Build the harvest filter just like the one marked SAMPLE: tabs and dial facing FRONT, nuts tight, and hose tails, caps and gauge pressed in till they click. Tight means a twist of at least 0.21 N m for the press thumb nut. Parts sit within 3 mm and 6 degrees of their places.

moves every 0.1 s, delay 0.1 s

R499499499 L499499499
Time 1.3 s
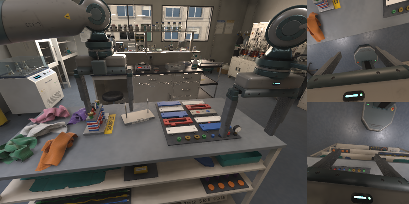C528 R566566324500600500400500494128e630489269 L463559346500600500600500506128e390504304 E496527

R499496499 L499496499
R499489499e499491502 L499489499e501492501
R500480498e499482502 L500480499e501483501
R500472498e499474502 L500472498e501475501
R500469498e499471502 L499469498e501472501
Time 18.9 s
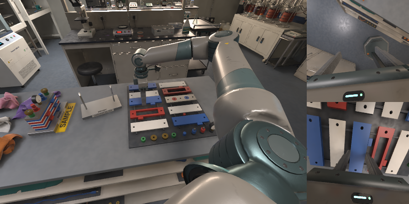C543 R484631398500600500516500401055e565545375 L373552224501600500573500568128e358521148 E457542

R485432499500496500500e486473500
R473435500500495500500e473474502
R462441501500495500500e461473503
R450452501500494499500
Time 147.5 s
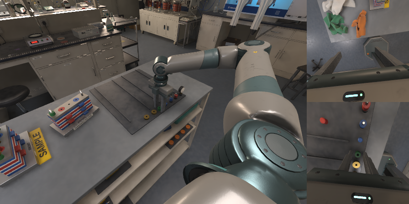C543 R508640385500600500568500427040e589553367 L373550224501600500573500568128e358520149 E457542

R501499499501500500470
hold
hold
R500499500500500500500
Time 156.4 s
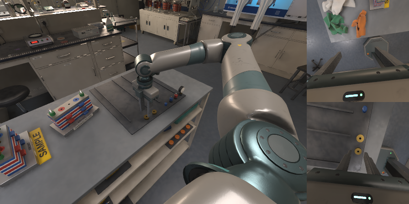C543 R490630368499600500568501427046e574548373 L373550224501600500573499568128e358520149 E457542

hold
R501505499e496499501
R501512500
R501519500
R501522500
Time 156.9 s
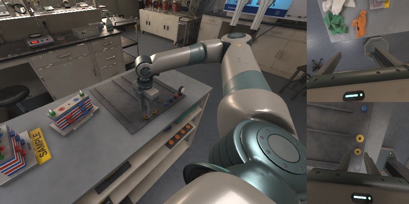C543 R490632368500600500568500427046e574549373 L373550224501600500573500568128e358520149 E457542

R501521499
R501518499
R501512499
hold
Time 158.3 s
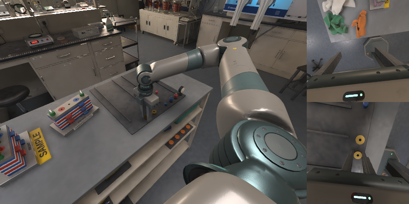C543 R490638368500600500568500427029e573551373 L373550224501600500573500568128e358520149 E457542

R498480499500493500500
R493478498500486500500
R487475497500480500500e484487504
R473471494500473500500e471483507
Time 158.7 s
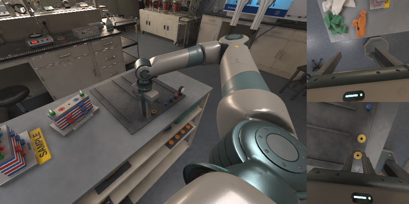C543 R488632368500600500577500436029e572549374 L373551224501600500573500568128e358521149 E457542

R459468492500468500500
R448468489500467500500
R441469488500468500500
R437472488500470500500
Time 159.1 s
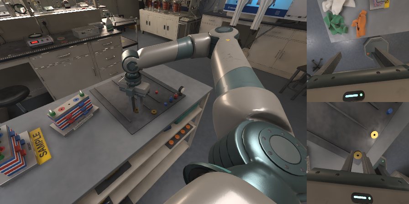C543 R474622366500600500594500466029e557543377 L373550224501600500573500568128e358520149 E457542

R435475487501472501500e433485504
R434477487501473501500e430485500
R433479487500474501500e432487497
R433480487500475501500e430489493
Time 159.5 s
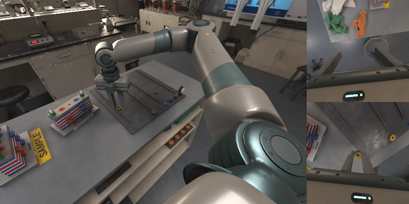C543 R453615362500600500600500497029e536538378 L373551224501600500573500568128e358521149 E457542

R433481487500475501500e432491490
R433482487501475501500
R433483487500475501500
R433485487500475501500
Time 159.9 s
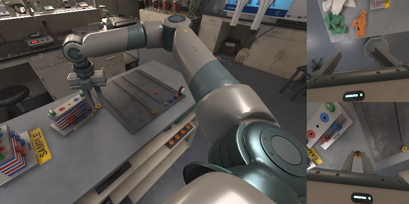C543 R431609358501600500597500525029e514535374 L373551224501600500573500568128e359521149 E457542

R432486487500474501500
R432486487501472501500e434500473
R433487487501470501500e435499469
R436488488501467501500e437500466
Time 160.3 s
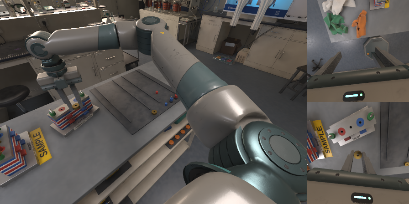C543 R409605354501600500585500552029e493535366 L373551224501600500573500568128e359520149 E457542

R441490489501465501500e441502465
R453493492500466501500
R468495494500469501500
R482497497500476501500
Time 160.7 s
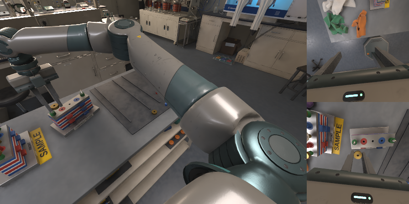C543 R392603351501600500560500580029e477536357 L373551224501600500573499568128e359520149 E457542

R492498499501483501500
hold
R500499500500496501500
hold
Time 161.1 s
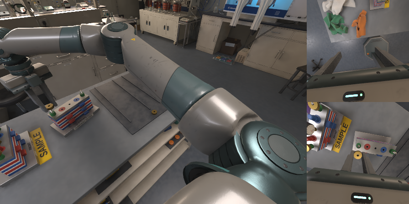C543 R389602351500600500547500588029e475537355 L373551224501600500573499568128e359520149 E457542

hold
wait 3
R503499500
hold
hold
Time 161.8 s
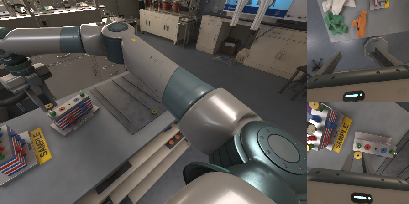C543 R389603351500600500547500588029e475537355 L373551224501600500573499568128e359520149 E457542

hold
hold
R498500503
R493501506
R489503508
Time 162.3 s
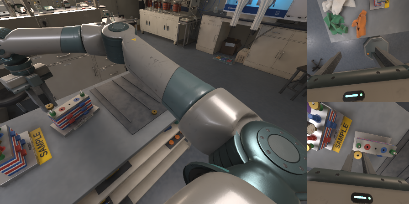C543 R389603351500600500547500588029e474537355 L373551224501600500573499568128e359520149 E457542

R487504507
R491505505
R496505503
R500506501
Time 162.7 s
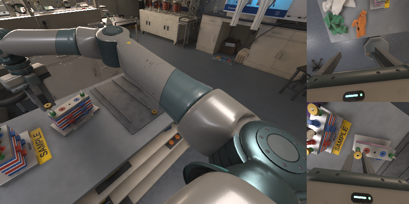C543 R385604354500600499547500588029e471539352 L373551224501600500573499568128e359520149 E457542

R501506500
R502508500
R501509500
R502510500
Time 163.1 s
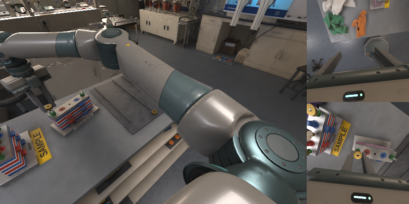C543 R385607354500600500547500588029e471541353 L373551224501600500573499568128e359520149 E457542

R502510500
R502507500e497503498
hold
hold
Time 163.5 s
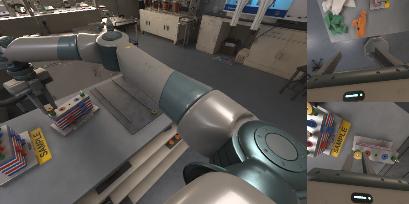C543 R385610354500600500547500588029e471542353 L373551224501600500573499568128e359520149 E457542

hold
hold
R502501500501521500500
R502501500501543500500
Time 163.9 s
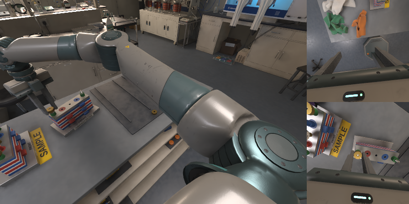C543 R385610354500600500547500588029e471541353 L373551224501600500573499568128e359520149 E457542

R502501500500561500500e497498497
R502501500500567500500
R502500500500569500500
R502500500500570500500e497497497
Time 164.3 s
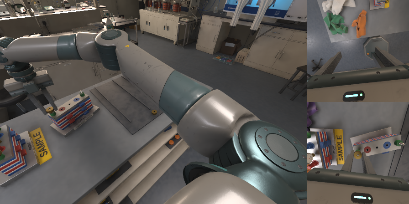C543 R385610354500600500590500544029e471540353 L373551224501600500573499568128e359520149 E457542

R502500500500571500500
R502500500500571500500
R502500500500570500500e496496496
R502500500500570500500
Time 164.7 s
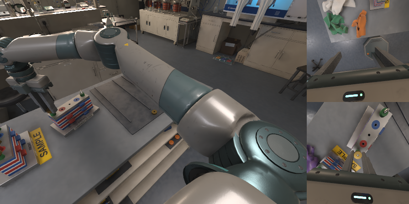C543 R385610354500600500595500468029e471539352 L373551224501600500573499568128e359520149 E457542

R502500500500570500500
R502500500500570500500e496497496
R502500500500570500500
R502500500500569500500e496494495
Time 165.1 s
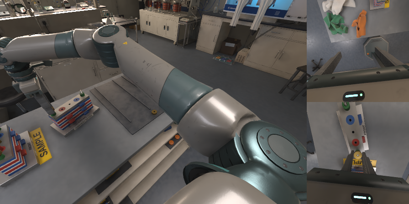C543 R385610354500600500545500411029e470537352 L373551224501600500573499568128e359520149 E457542

R502500500500569500500
R502500500500569500500
R502500500500570500500e496495495
R502500500500570500500
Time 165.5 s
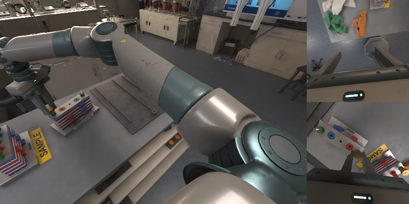C543 R385610354500600500471500404029e470535351 L373551224501600500573499568128e359520149 E457542

R502500500500570500500
R502500500500570500500e497494495
R502500500500570500500
R502500500500570500500
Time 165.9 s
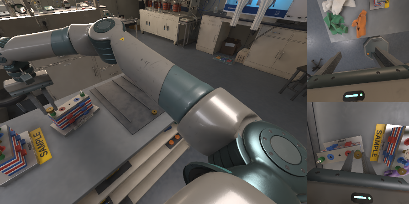C543 R385610354500600500412500452029e470532350 L373551224501600500573499568128e359520149 E457542

R502500500500570500500e497495495
R502500500500570500500
R502500500500569500500e495492493
R502500500500569500500
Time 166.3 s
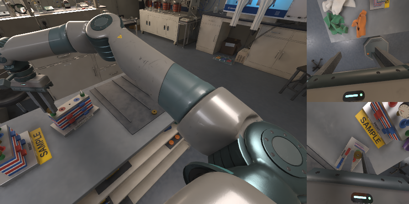C543 R385610354500600500404500527029e469530349 L373551224501600500573499568128e359520149 E457542

R502500500501569500500
R502500500501566500500e496493493
R502500500500549500500
hold
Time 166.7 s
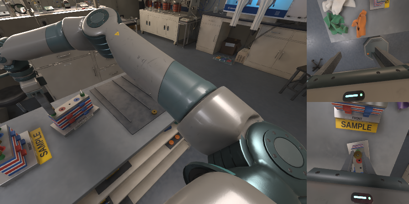C543 R385610354500600500448500586029e469527347 L373551224501600500573499568128e359520149 E457542

hold
hold
hold
hold
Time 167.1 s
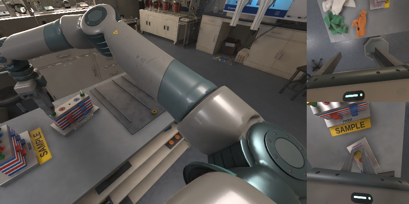C543 R385610354500600500463500593029e469526347 L373551224501600500573499568128e359520149 E457542

R502500500501500500510
hold
R502499500
hold
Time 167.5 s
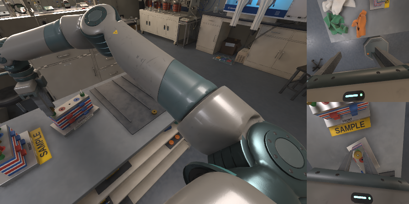C543 R385610354500600500463500593039e469526347 L373551224501600500573499568128e359520149 E457542

R502498500500488500500
R502498500500467500500
R502499500499447500500e499511503
R502499500499435500500
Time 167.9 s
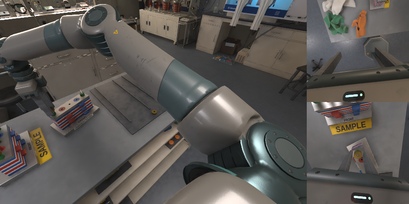C543 R385610354500600501446500584039e469527348 L373551224501600500573499568128e359520149 E457542

R502500500500431500500
R501499499500430500500e499512502
R502499500500429500500
R501499500500429500500e498509500
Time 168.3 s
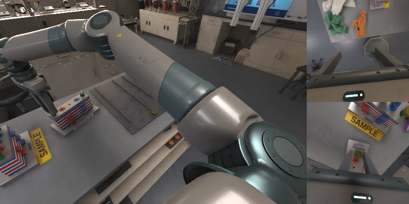C543 R385610354500600500403500524039e470531349 L373551224501600500573499568128e359521149 E457542

R502499500500429500500
R502499500500429500500
R502499500500429500500e497511501
R501499500500429500500
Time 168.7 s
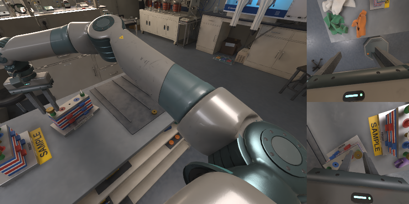C543 R385610354500600500414500448039e470533350 L373551224501600500573499568128e359520149 E457542

R501499500500430500500
R502499500500430500500e497509500
R502499500500430500500
R502499500500429500500
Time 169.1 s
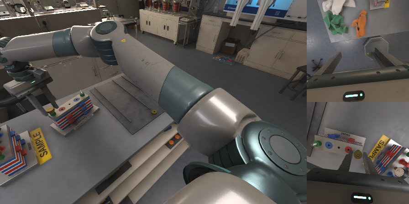C543 R385610354500600500475500403039e470536351 L373551224501600500573499568128e359520149 E457542

R502499499500429500500e497507499
R502499500500429500500
R501499500500429500500
R502499500500429500500e498507499
